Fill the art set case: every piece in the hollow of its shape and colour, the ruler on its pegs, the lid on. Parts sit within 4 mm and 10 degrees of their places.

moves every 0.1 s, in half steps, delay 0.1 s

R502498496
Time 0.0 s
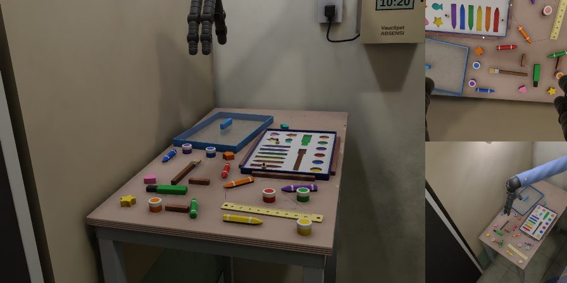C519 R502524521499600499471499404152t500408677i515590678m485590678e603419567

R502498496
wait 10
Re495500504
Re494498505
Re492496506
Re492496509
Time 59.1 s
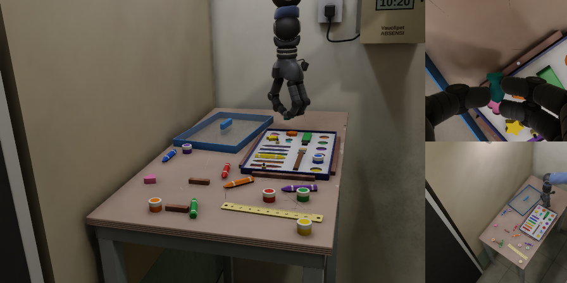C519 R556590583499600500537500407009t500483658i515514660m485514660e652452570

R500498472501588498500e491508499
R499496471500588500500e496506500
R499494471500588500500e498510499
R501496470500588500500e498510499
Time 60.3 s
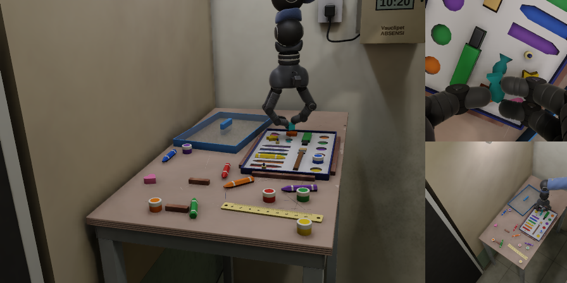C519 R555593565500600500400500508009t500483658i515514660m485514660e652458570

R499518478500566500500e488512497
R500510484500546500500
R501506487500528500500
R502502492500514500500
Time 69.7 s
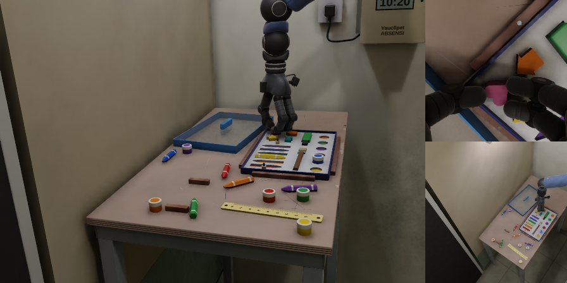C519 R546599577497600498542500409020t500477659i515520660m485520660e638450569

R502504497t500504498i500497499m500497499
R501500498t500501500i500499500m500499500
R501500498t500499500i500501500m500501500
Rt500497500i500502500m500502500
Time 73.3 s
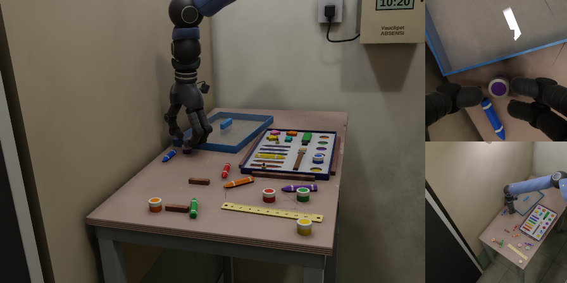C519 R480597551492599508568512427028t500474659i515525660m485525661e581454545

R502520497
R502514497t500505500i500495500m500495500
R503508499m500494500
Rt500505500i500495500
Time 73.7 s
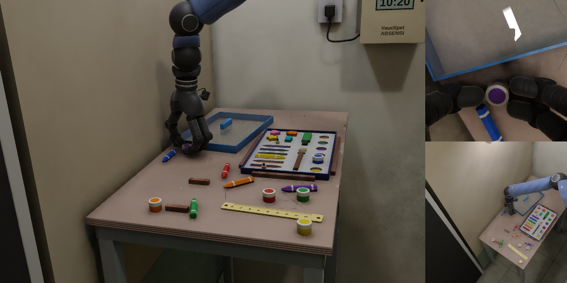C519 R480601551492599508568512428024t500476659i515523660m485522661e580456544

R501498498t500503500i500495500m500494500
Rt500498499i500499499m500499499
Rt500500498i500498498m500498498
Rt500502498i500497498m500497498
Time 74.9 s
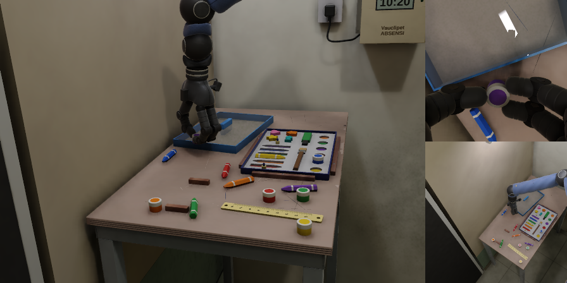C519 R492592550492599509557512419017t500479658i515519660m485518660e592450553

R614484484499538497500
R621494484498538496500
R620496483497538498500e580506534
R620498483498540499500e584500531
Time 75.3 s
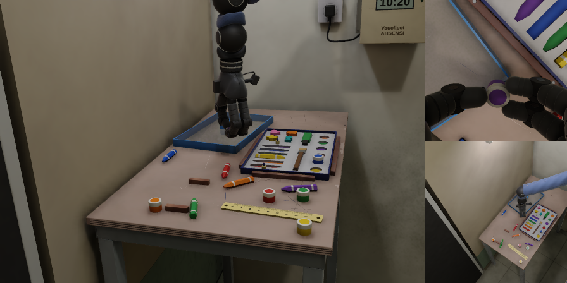C519 R518590547496599510532511406017t500479658i515519660m485518660e612449562

R620498483499540497500e581502528
R620498483499538497500e582508523
R621500484499538497500e584510520
R622512482501540498500e583512517
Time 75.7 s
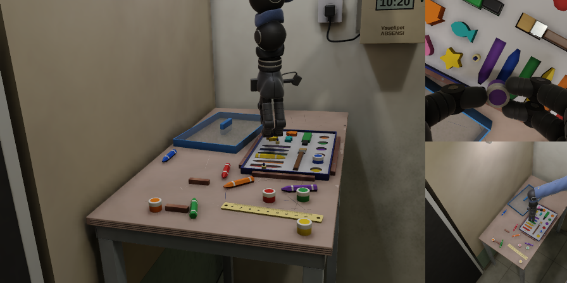C519 R545590544499599511502511401017t500479658i515519660m485518660e633449568

R620524483501538498500e574514512
R604524485501534498500
R587520487501530498500
R566514491501522498500
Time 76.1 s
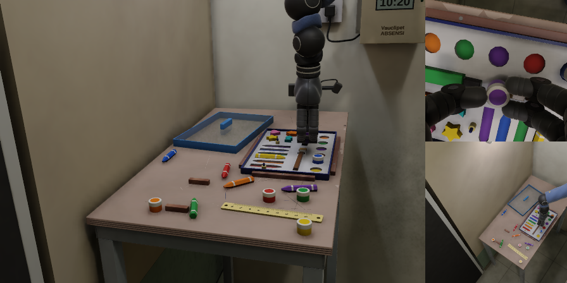C519 R566595541502599512478512403017t500479658i515519660m485518660e645451570

R544508493500514500500
R522502494
hold
R499498497499500497500
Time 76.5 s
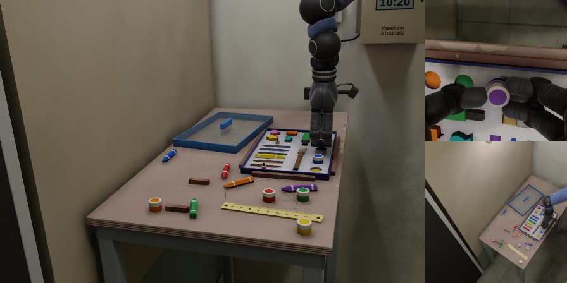C519 R574597540503599512470512406017t500479658i515519660m485518660e653453570

hold
R501496498
hold
hold
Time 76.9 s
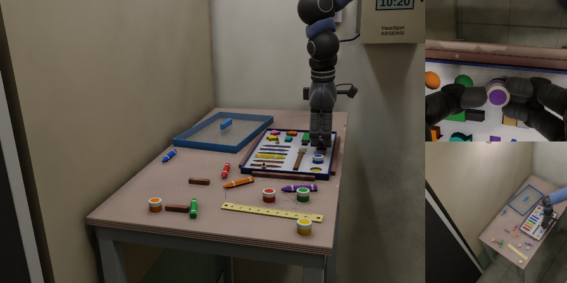C519 R574597540504599511470512406017t500479658i515519660m485518660e652453570

R501498498498500503500
R500500500495500504500
R500504500491500504500
R498504499487500506500
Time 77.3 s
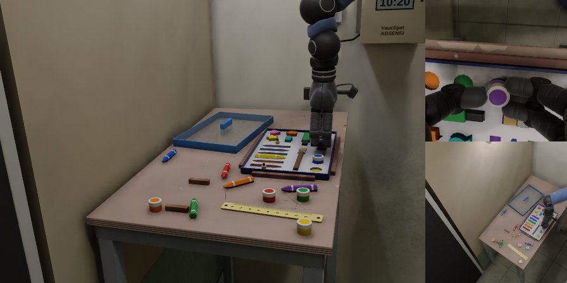C519 R574598541502600507469508405017t500479658i515519660m485518660e655453571

R498502499487500506500t500503500i500495497
R500500500491500504500
R500502500
R501504498
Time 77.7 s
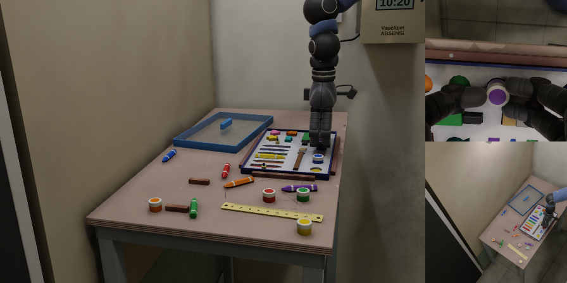C519 R573599541499600501469500405017t500478659i515519660m485518660e659453571

R500504496
R502504497t500502499i500497499m500497499
R502502497t500501500i500499500m500499500
R501500498t500499500i500501500m500501500
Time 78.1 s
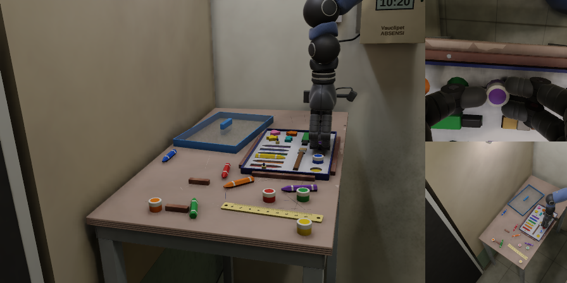C519 R573601541499600501469500405018t500478659i515519660m485518660e658453571

Rt500498500i500502500m500502500
Rt500496500i500504500m500504500
R502498497
Rt500499500i500502500m500504500
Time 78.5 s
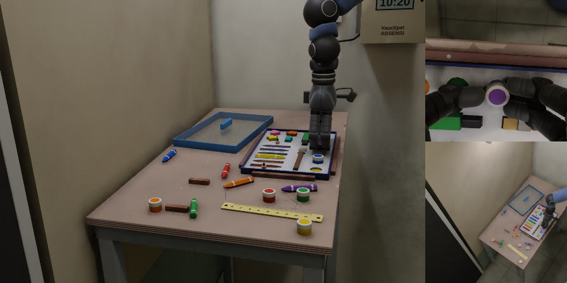C519 R573601541499600501469500405024t500475659i515522660m485521660e658454571

hold
R501488498
R501480498t500499500i500502500m500502500
R502470497m500502500
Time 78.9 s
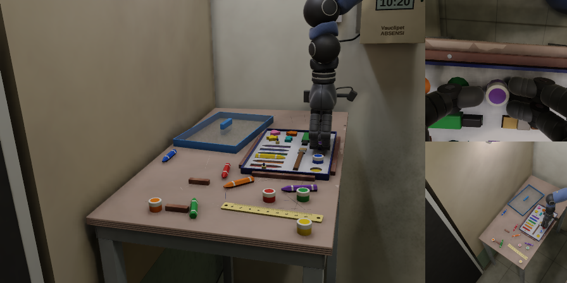C519 R573599541499600501469500405026t500475659i515523660m485524660e659453571

R500462496i500502500e509488501
R493460484e497486501
R482464468
R468476448
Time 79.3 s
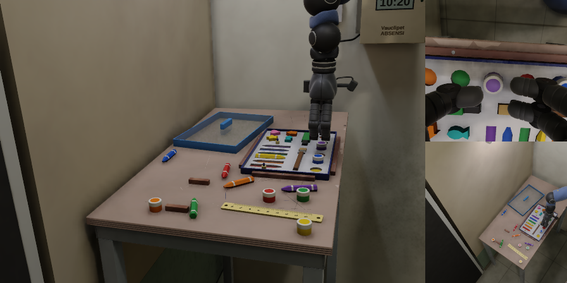C519 R571592538499600501469500405029t500474659i515525660m485525660e659450571

R455490427
R447498410e409508492
R439498399500498500500e396508487
R436496392e390510481
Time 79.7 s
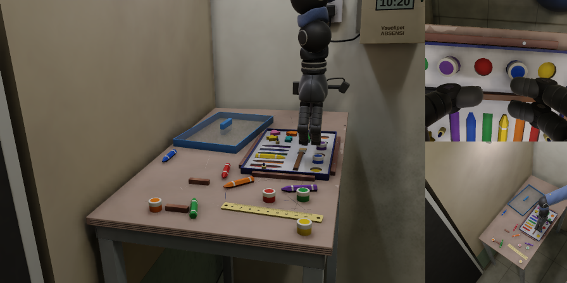C519 R559591519499600501470500405029t500474659i515525660m485525660e639452569

R438496393e390516474
R437496395e388514468
R437498395498498499500e387514463
R438500393e388518457
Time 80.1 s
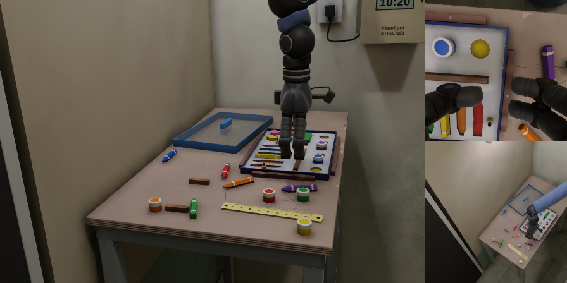C519 R545591496500600500471500404029t500474659i515525660m485525660e613454562

R437502395e395518454
R444510406e404522450
R454518421e423522457
R467516443e446520466
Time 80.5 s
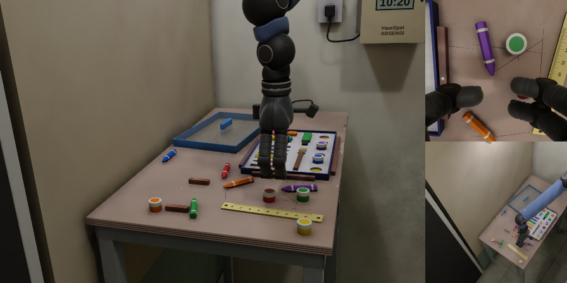C519 R532594475500600500471500404029t500474659i515525660m485525660e591459551

R480508460e470516480
R491500480
hold
hold
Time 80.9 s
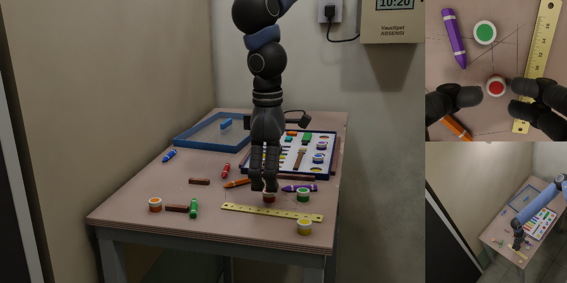C519 R529595470500600500471500404029t500474659i515525660m485525660e586460548

hold
R501506498
R501514498
R501518498
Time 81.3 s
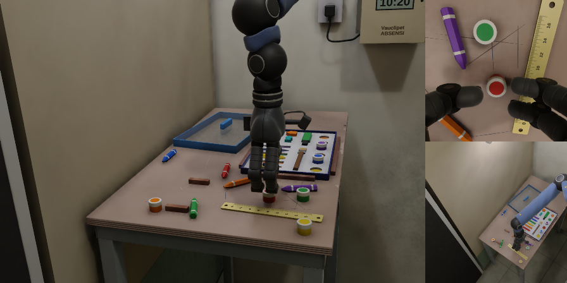C519 R529597470500600500471500404029t500474659i515525660m485525660e586462547

R501518498
R501516498
R502514497t500505500i500496500m500495500
R502508497t500506500i500495500
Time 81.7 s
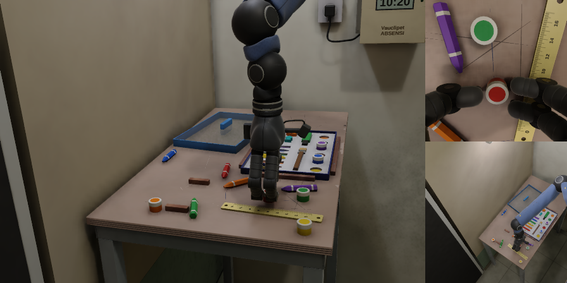C519 R529601470500600500471500404027t500475659i515524660m485524660e586464547

R502502497i500495500m500495500
Rt500503500i500495500m500495500
Rt500497500i500498500m500499500
Rt500499499i500499499m500499499
Rt500502498i500499499m500498498
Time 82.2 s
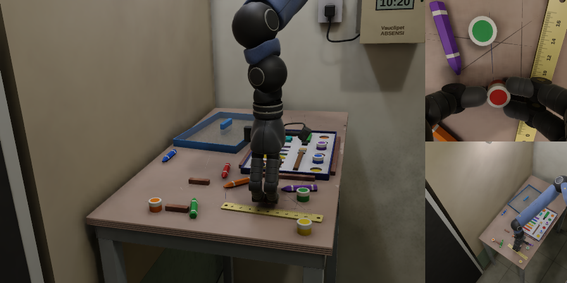C519 R529602470500600500471500404019t500478659i515520661m485520661e586465547

Rt500505497i500498498m500497498
R501490498t500504498i500498499
R502482501500498500500t500504499i500497499m500496499
R510474511500488500500
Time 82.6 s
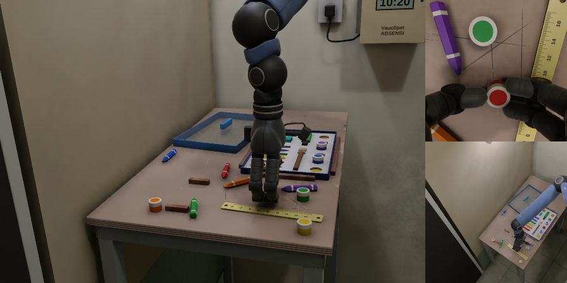C519 R529601470500600500471500404018t500479657i515519660m485519660e586464547

R522466525500478500500i500496499
R537456548500462500500t500504499e549458534
R549454566500448500500
R558466579500438500500
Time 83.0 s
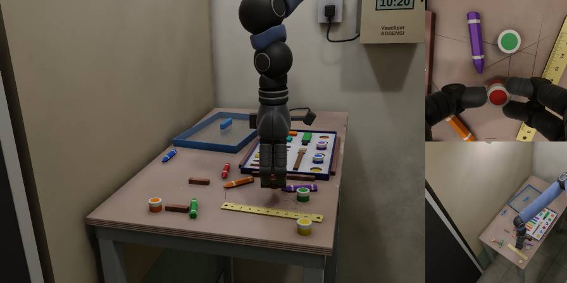C519 R534595477500600500488500401017t500479658i515519660m485519660e593458552

R564484587501432498500
R563492589501430498500e598476542
R564496587500430500500e601476537
R562496584500430500500
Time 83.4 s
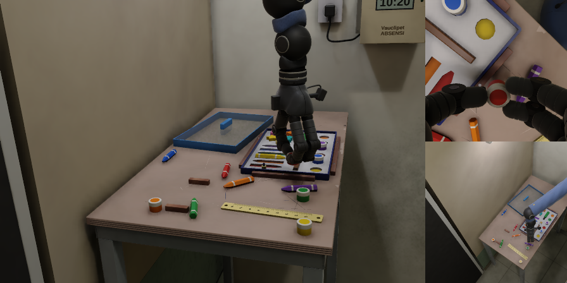C519 R549590499499600500544500410017t500479658i515519660m485519660e620450564

R564498585501430498500
R560500583500432500500
R557514576500438500500
R551524567501446498500e579516512
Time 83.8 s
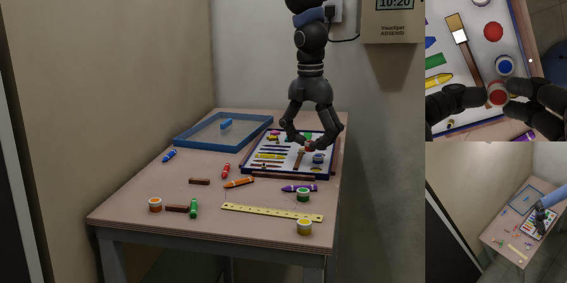C519 R562591518500600499583500445017t500479658i515519660m485519660e642449570

R536526549501460498500
R524520530502474501500
R510512511502488501500
R503506502
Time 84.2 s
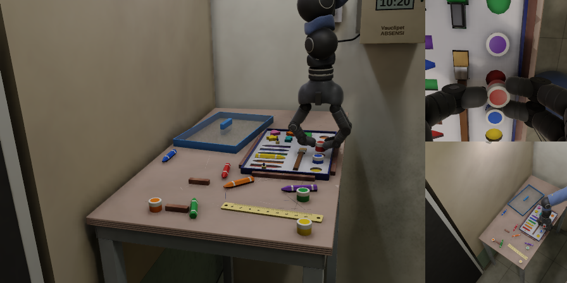C519 R570597528500600500595500469017t500479658i515519660m485519660e649451570

hold
hold
R501498498
R500500500501500498500
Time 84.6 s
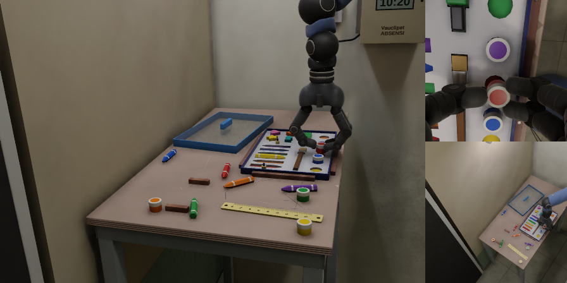C519 R569598528500600500595500469017t500479658i515519660m485519660e649451570

R498502499500500496500
R498502499
R498504499501500498500
R501506498
